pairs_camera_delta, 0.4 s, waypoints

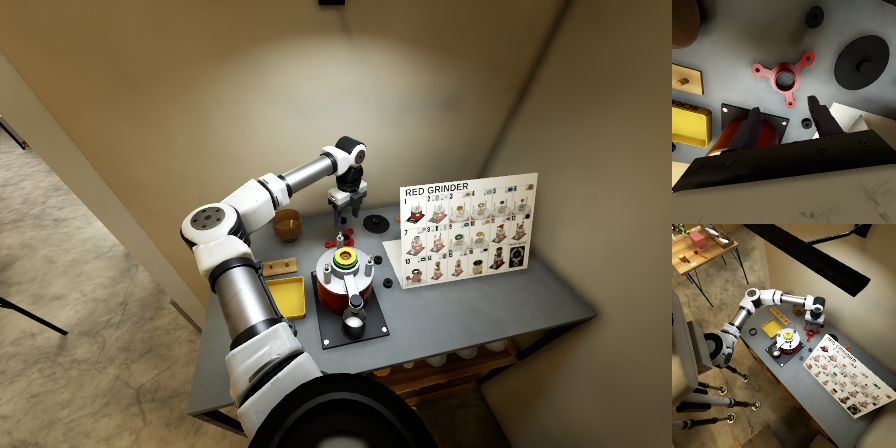R 34 -17 748, 0 73 69, 76 -44 47, 64. Base. Head 4 44. Camera 632, 0 -72 -69

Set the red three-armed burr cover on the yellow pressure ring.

position x=+0 y=+37 z=+44 rotation rx=+0.1 ry=+0.7 rz=+0.7 | base forward=+0 left=+0 turn_left=+0.0
